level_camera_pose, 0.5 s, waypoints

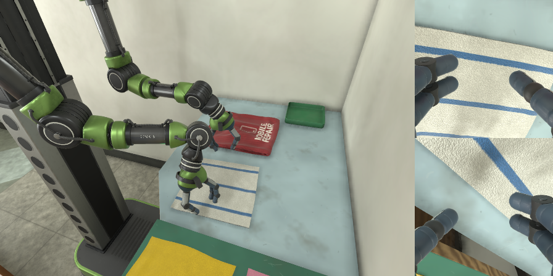R -46 608 464, 26 96 -9, 80 -16 58, 48, tips 0 -33 146, 12 32 146, -12 32 147. L 31 576 708, 6 100 -2, 98 -6 -19, 48, tips 0 33 145, 12 -32 146, -12 -32 147. Base. Camera 676, -4 60 80, 100 6 0
R488652366526596491580484558048t500500500i500500500m500500500 L508644427506600498598494481048t500500500i500500500m500500500 B500500500

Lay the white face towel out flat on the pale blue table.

R499648363522597498532494594048 L518641423504600499598496481048
